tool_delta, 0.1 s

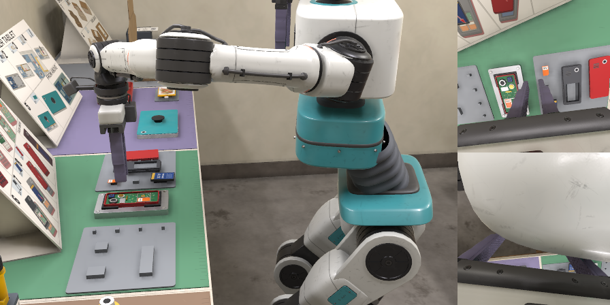R 128 312 1308, 0 100 0, -17 0 -99, 128. L -243 522 1049, 1 100 -1, -9 1 100, 23. Base. Camera 1371, -1 41 91, 100 1 0

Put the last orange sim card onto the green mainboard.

R500500500500500500500 L519527507499501500500 B500500500
